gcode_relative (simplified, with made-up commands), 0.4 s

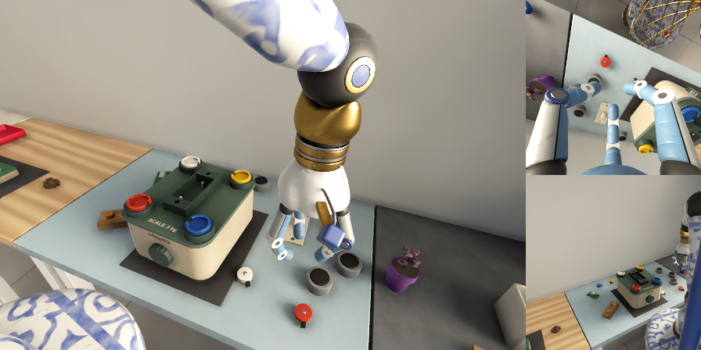R 398 -194 187, -1 0 -100, -3 100 0, 37, tips 0 -29 146, 22 13 146, -22 13 146. Base. Camera 133 -267 495, 72 39 -57, 51 -86 5

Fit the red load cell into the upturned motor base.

G91 G1 X-0.7 Y-14.1 Z-46.1 A-0.2 B-0.1 C0.6 S41.7
